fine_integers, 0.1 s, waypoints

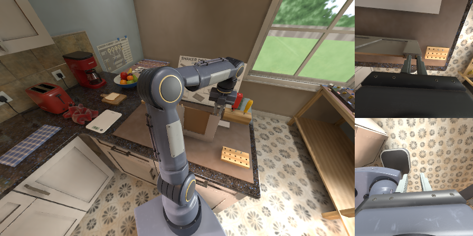R 198 -333 1125, 0 1 -100, 0 -100 -1, 32. L 382 399 1193, 3 2 -100, 69 -72 1, 14. Base. Head 65 45. Camera 1 70 1596, 30 65 -70, 91 -42 0
19816,-33294,112490,-31362,4,78,3231,38181,39886,119273,-29062,-11746,-590,1416,0,0,0,11383,7811

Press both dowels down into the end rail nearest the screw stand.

19865,-33272,112507,-31383,3,110,3231,37929,39810,116420,-29007,-11773,-111,1440,4,-1,-2,11361,7811
